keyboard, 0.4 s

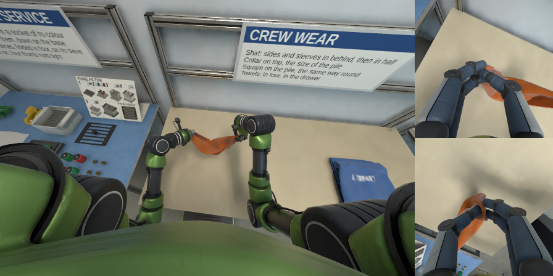R 157 620 366, 1 100 9, 48 7 -88, 0, tips 0 -10 145, 12 6 146, -12 6 147. L -103 621 392, 7 74 67, 98 -18 9, 0, tips 0 -4 142, 12 -4 147, -12 4 142. Base. Head 6 60. Camera 1698, 0 87 50, 100 0 0

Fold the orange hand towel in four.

R> d16 r2 s4 L> a8 r2 s2
